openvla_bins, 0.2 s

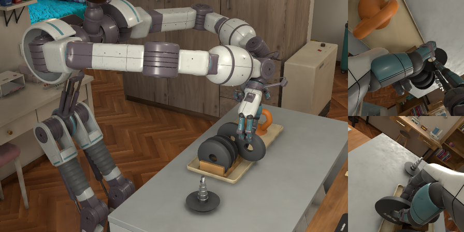R 285 69 1786, 3 90 44, -56 38 -73, 21, tips 22 37 154, 34 79 154, 9 79 155. L 262 -92 1905, -53 39 -75, -3 -89 -45, 0, tips 123 -79 91, 29 -60 150, 7 -61 148. Base. Camera 1004, -3 -89 -45

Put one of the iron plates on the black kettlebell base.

128 130 129 128 128 128 46 128 128 128 128 128 128 128 128 128 128 128 128 128 128 128 1 128 128 128 128 128 128 128 128 128 128 128 128
